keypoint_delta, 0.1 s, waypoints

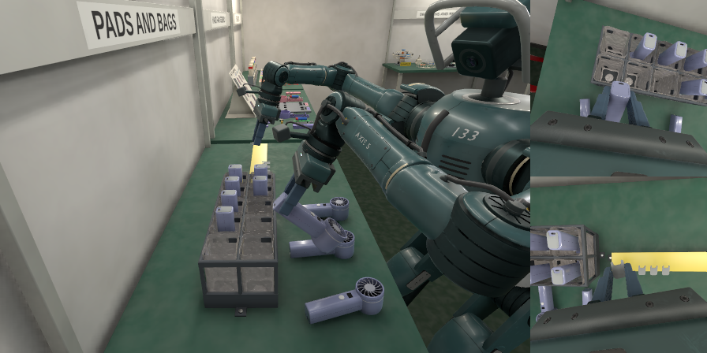R -34 346 949, -30 95 -5, -20 -1 98, 22. L 34 334 541, -47 88 0, 2 1 100, 29. Base. Camera 1351, -1 45 89, 100 2 0

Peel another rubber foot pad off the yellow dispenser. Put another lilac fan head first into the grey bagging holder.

R481477412507502501503502488 L479454486442457493443457511 B500500500
